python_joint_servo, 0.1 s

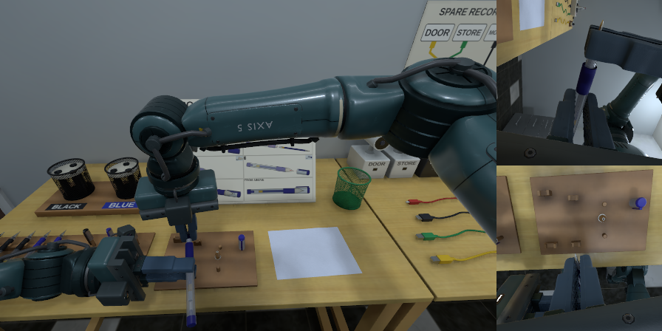R joints 109 0 -97 90 -76 82 -102, 392 93 126, 8 2 -100, 18 -98 -1, 5. L joints 88 69 -119 124 15 39 -46, 329 84 117, -1 -100 -1, -9 -1 100, 11. Torso joints 245. Base. Camera 119 -3 438, 84 -3 -54, -4 -100 0
right.servo_j([1.898, 0.000, -1.694, 1.570, -1.321, 1.432, -1.781])
right.gripper.move(0.005)
left.servo_j([1.539, 1.213, -2.079, 2.165, 0.257, 0.678, -0.801])
left.gripper.move(0.011)
torso.move(0.245)
base.move(0.000, 0.000, 0.000)

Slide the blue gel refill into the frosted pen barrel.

right.gripper.move(0.022)
left.servo_j([1.538, 1.213, -2.079, 2.165, 0.257, 0.678, -0.803])
left.gripper.move(0.000)
